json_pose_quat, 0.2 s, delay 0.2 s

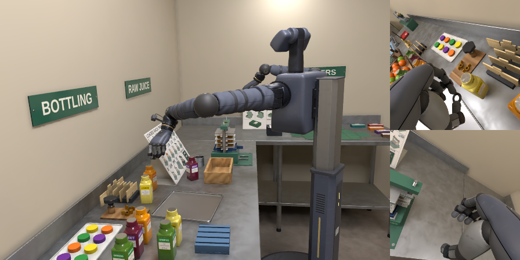R 500 -320 1167, 0 0 -100, 97 26 0, 52, tips 15 13 124, 21 80 125, 4 80 125, -13 81 122, -27 83 109. L 455 544 1003, 4 1 -100, 14 -99 -1, 6, tips 18 -32 107, 18 -61 108, 7 -45 64, -10 -42 57, -22 -41 52. Base. Camera -548 1422 1414, 64 -74 -21, -76 -65 -5
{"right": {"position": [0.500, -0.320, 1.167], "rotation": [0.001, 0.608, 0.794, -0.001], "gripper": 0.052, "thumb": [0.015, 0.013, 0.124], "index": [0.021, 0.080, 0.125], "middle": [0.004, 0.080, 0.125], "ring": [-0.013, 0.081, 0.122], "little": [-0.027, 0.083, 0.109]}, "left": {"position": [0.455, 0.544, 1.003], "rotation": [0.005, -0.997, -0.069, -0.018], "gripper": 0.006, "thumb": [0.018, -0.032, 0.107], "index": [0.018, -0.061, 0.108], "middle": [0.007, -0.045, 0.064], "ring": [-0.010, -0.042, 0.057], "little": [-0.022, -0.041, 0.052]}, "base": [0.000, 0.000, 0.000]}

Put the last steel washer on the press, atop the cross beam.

{"right": {"little": [-0.028, 0.083, 0.109]}, "left": {"position": [0.482, 0.445, 1.009], "rotation": [-0.002, -0.995, 0.089, -0.033], "gripper": 0.000, "thumb": [0.018, -0.034, 0.105], "index": [0.019, -0.057, 0.106], "ring": [-0.010, -0.043, 0.057], "little": [-0.021, -0.041, 0.052]}}
